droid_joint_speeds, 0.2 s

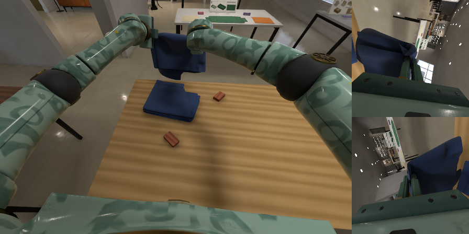R joints 92 5 -89 56 42 -67 3, 758 -40 1179, 92 -4 -38, -38 2 -93, 8. L joints 80 20 -61 58 45 -47 -43, 791 162 1179, 91 -16 -37, 37 -6 93, 7. Torso joints 393. Base. Camera 123 6 1422, 60 5 -80, 8 -100 0

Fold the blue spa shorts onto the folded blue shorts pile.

[0.00, 0.01, 0.00, 0.00, -0.01, 0.01, 0.00, 0.93, 0.00, -0.01, 0.00, -0.02, 0.00, 0.01, -0.01, 0.94, 0.000, 0.000, 0.000, 0.00]
